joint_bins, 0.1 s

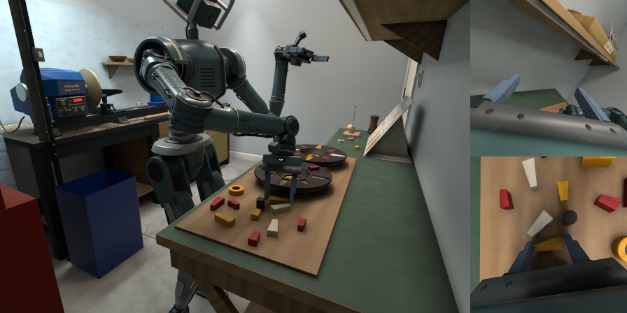R joints 67 34 -90 94 -126 98 140, 470 -222 881, 9 -40 -91, -98 -20 0, 61. L joints 35 17 15 138 -120 88 12, 444 185 1288, 78 -62 -7, -59 -77 22, 110. Torso joints 462. Base. Camera 680 -896 1228, -44 84 -31, 88 47 1

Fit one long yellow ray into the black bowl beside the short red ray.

128 128 128 128 128 128 128 48 128 128 128 128 128 128 128 255 128 128 128 128
